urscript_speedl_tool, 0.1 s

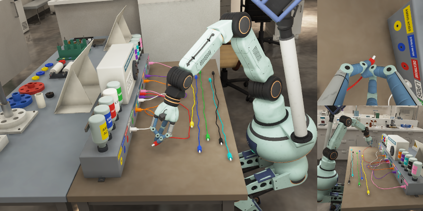R -63 686 1014, -40 89 -21, -66 -12 74, 5, tips 0 -6 146, -11 -6 127, -6 12 149. Base. Camera 767, -4 47 88, 100 9 0

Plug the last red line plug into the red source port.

speedl(in_tool([-0.002, 0.088, 0.015, -0.31, -0.02, 0.64]), a=5)
rq_move(253)
set_thumb([0.000, 0.000, 0.000])
set_index([0.000, 0.000, 0.000])
set_middle([0.000, 0.000, 0.000])
set_base([0.000, 0.000, 0.00])
